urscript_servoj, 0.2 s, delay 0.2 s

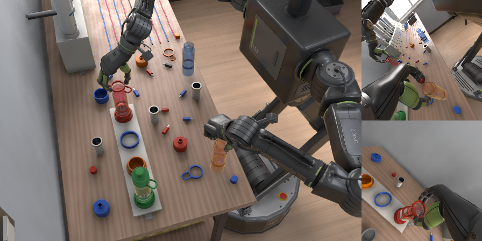R joints 103 48 -104 108 63 -65 67, 538 -186 189, 0 0 -100, 100 2 0, 45, tips 15 16 125, 23 75 125, 6 76 125, -10 41 60, -22 40 55. L joints 86 67 -86 130 108 -59 -32, 323 150 174, 0 0 -100, -1 100 0, 48, tips 15 -15 124, 24 -79 125, 6 -79 125, -10 -40 66, -21 -39 60. Torso joints 414. Base. Camera 700 644 1120, -25 -53 -81, -90 43 0
servoj([1.7946, 0.8372, -1.8170, 1.8838, 1.0939, -1.1358, 1.1658]) # right
rq_move(136) # right
set_thumb([0.015, 0.016, 0.125]) # right
set_index([0.023, 0.075, 0.125]) # right
set_middle([0.006, 0.076, 0.125]) # right
set_ring([-0.010, 0.041, 0.060]) # right
set_little([-0.022, 0.040, 0.055]) # right
servoj([1.4987, 1.1726, -1.4978, 2.2608, 1.8781, -1.0271, -0.5650]) # left
rq_move(126) # left
set_thumb([0.015, -0.015, 0.124]) # left
set_index([0.024, -0.079, 0.125]) # left
set_middle([0.006, -0.079, 0.125]) # left
set_ring([-0.010, -0.040, 0.066]) # left
set_little([-0.021, -0.039, 0.060]) # left
set_torso([0.414])
set_base([0.000, 0.000, 0.0000])

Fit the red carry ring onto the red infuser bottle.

servoj([1.8086, 0.8258, -1.8539, 1.8781, 1.0972, -1.1164, 1.1591]) # right
rq_move(176) # right
set_thumb([0.014, 0.022, 0.124]) # right
set_index([0.024, 0.073, 0.125]) # right
set_middle([0.006, 0.073, 0.125]) # right
set_little([-0.021, 0.040, 0.054]) # right
set_base([0.000, 0.000, 0.0004])
